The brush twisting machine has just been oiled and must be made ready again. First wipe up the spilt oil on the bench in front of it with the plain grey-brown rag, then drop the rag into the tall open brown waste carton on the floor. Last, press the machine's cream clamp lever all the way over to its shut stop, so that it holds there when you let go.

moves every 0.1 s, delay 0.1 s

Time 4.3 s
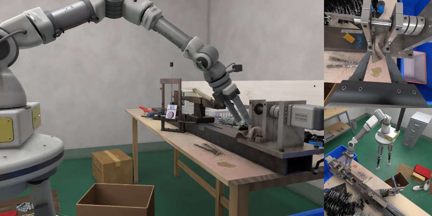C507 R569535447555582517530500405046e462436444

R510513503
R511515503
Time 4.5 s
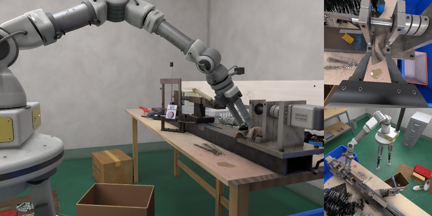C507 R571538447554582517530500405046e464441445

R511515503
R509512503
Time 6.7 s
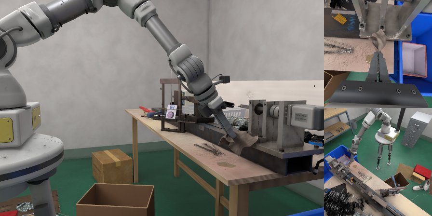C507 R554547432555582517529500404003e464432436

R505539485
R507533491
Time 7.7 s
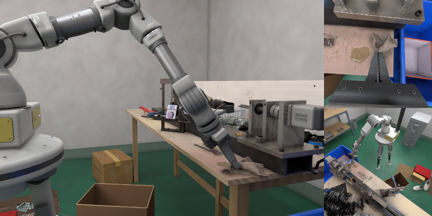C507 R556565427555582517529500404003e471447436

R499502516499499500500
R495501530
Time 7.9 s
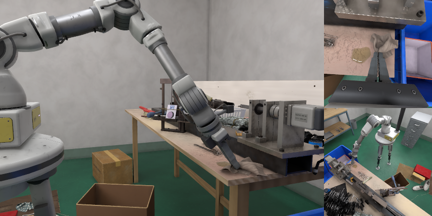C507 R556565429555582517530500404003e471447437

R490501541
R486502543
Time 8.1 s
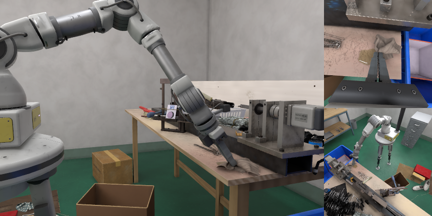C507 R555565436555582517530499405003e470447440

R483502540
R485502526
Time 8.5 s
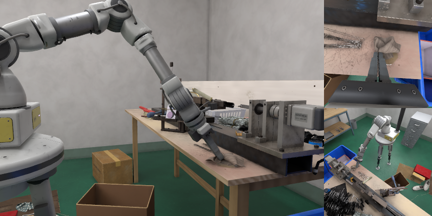C507 R549565449555582517530499405003e463446450

R501502472
R508502459
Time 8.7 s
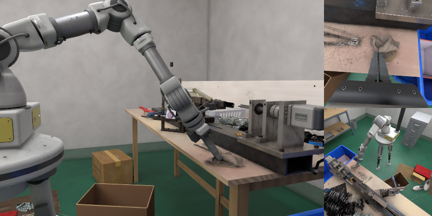C507 R549566444555582517530499405003e464446448

R513501454
R514501461
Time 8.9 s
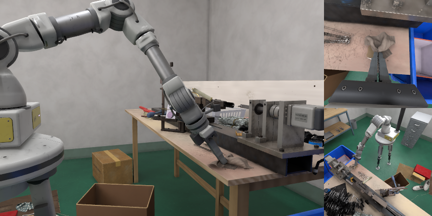C507 R550566437555582517530499405003e466446446

R513502471
R509502491
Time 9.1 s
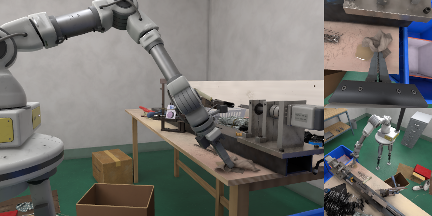C507 R553566429555582517530500405003e469446440

R503502509
R495501527
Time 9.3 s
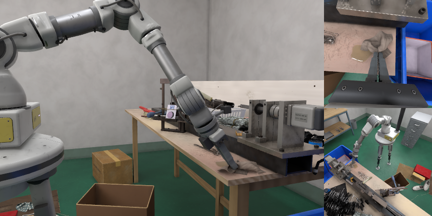C507 R555566428555582517530499405003e471447438

R489502540
R485502543
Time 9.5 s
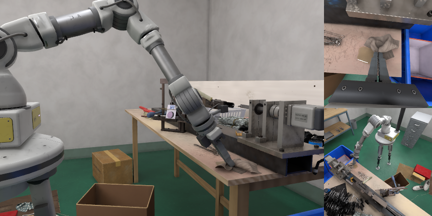C507 R553566437555582517530499405003e468446443

R482502539
R483502525
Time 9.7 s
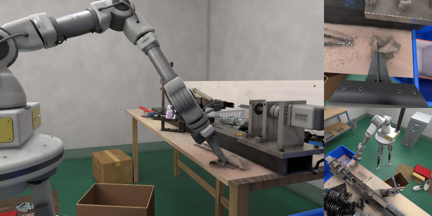C507 R549566446555582517530499405003e464446448

R487502509
R494502489
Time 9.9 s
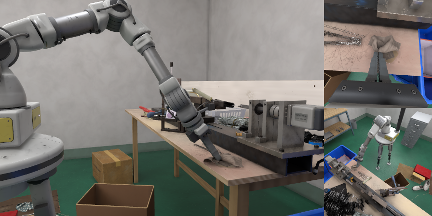C507 R547566448555582517530499405003e463445450

R500502471
R507502458
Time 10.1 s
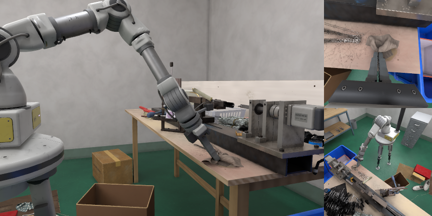C507 R546566445555581517530499405003e462445451

R512502454
R514502460
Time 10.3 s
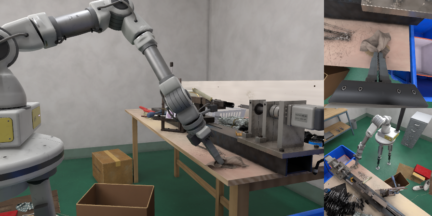C507 R548566434555582517531500405003e467445444

R513502470
R508501490
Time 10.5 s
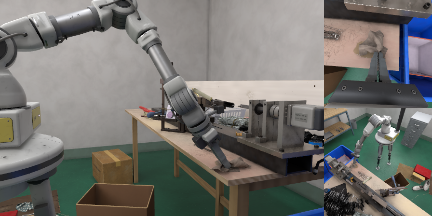C507 R551566428555582517530500405003e469446441

R502501509
R495501528
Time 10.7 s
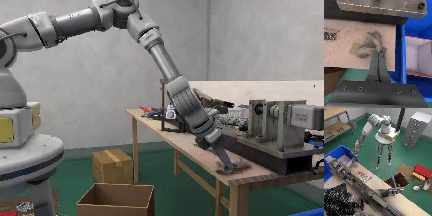C507 R552566427555582517530499405003e470446438

R488502541
R484502543
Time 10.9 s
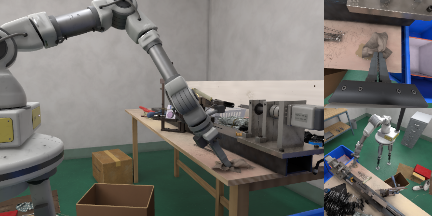C507 R550566434555582517530499405003e468446441

R482502539
R484502525
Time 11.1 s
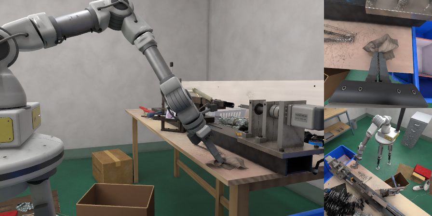C507 R546566445555582517530499405003e463445450

R487502509
R493502489
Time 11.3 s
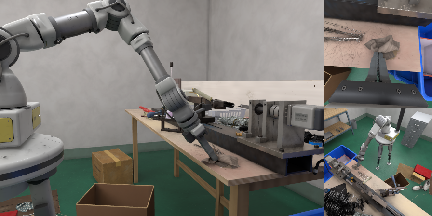C507 R543566447555581517530499405003e461444452

R500502472
R507502458
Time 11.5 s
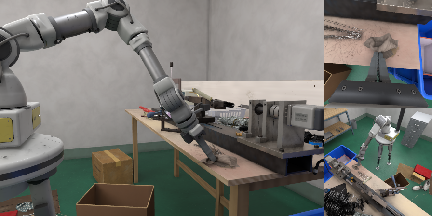C507 R543566444555581517530499405003e461444452

R512502452
R514502459
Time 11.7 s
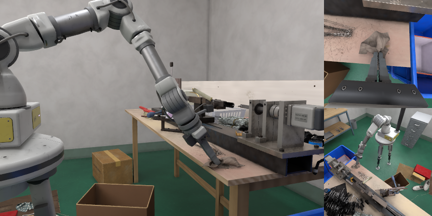C507 R545566435555582517530500405003e464444447

R513502472
R508502490
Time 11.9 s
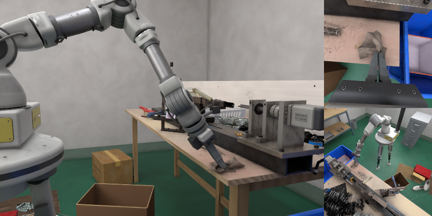C507 R547566427555582517531500405003e468445442

R502502508
R496501527
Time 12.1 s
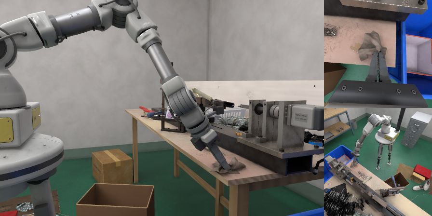C507 R549566426555582517530499405003e469445439

R490502541
R485502543
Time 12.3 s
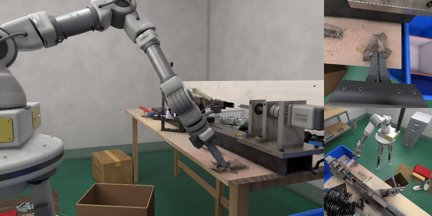C507 R547566433555582517530499405003e468445442

R482502540
R484502526
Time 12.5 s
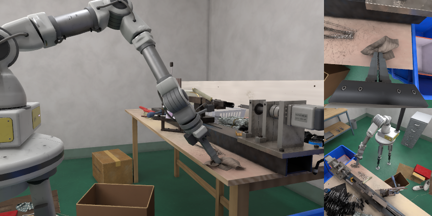C507 R544566442555582517530499405003e464444448

R488502509
R494502489
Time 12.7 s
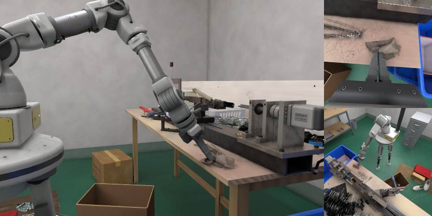C507 R541566446555582517530499405003e460444452

R501502472
R508502458
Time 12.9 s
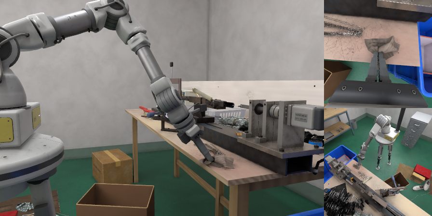C507 R540566443555581517530499405003e460444452

R513502454
R515502461
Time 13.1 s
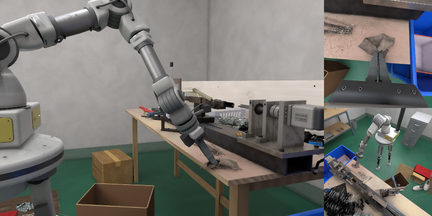C507 R542566434555582517530500405003e463444448

R514502472
R509502490
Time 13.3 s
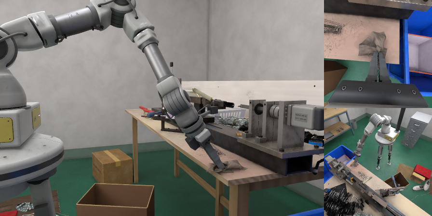C507 R546566427555582517531500405003e467444442

R504502509
R497502528
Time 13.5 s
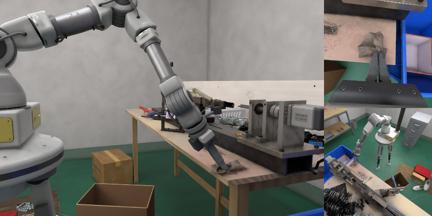C507 R547566427555582517530499405003e468444440

R491502541
R486502543
